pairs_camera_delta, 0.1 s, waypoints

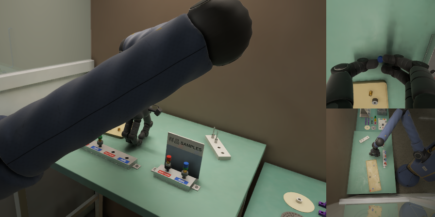R -94 124 990, -9 92 38, -50 29 -82, 7, tips 0 -17 159, 15 14 160, -15 12 160. Base. Camera 501, 9 -92 -37

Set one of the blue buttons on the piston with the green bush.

position x=+0 y=+0 z=+0 rotation rx=+0.1 ry=-0.2 rz=+0.3 grip=-2 thumb thumb_x=+0 thumb_y=+2 thumb_z=-2 index index_x=+0 index_y=-2 index_z=-2 middle middle_x=+0 middle_y=-2 middle_z=-2 | base forward=+0 left=+0 turn_left=+0.0
